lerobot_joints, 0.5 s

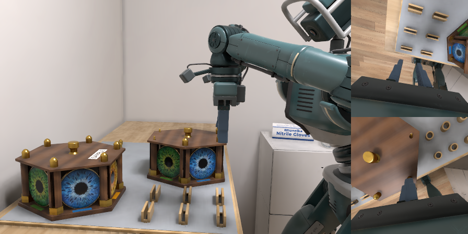R joints 127 26 -111 124 -76 74 110, 357 -75 165, 20 -6 -98, -32 -95 0, 0. L joints 106 65 -86 115 -76 104 -132, 386 288 207, 0 0 -100, -6 -100 0, 36. Torso joints 362. Base. Camera 467 1045 373, 3 -99 -17, -100 -4 1
{"right_j1.pos": 126.7, "right_j2.pos": 25.6, "right_j3.pos": -111.2, "right_j4.pos": 123.9, "right_j5.pos": -75.6, "right_j6.pos": 73.5, "right_j7.pos": 110.1, "right_grip.pos": 0, "left_j1.pos": 105.8, "left_j2.pos": 65.5, "left_j3.pos": -85.7, "left_j4.pos": 115.1, "left_j5.pos": -76.0, "left_j6.pos": 104.1, "left_j7.pos": -131.8, "left_grip.pos": 32, "t1.pos": 361.7, "forward.pos": 0.0, "left.pos": 0.0, "turn_left.pos": 0.0}

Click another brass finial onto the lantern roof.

{"right_j1.pos": 125.4, "right_j2.pos": 29.3, "right_j3.pos": -113.5, "right_j4.pos": 116.1, "right_j5.pos": -79.6, "right_j6.pos": 75.9, "right_j7.pos": 99.3, "right_grip.pos": 33, "left_j1.pos": 105.7, "left_j2.pos": 65.6, "left_j3.pos": -85.8, "left_j4.pos": 115.2, "left_j5.pos": -76.0, "left_j6.pos": 104.0, "left_j7.pos": -131.8, "left_grip.pos": 32, "t1.pos": 361.8, "forward.pos": -0.1, "left.pos": -0.2, "turn_left.pos": 0.0}
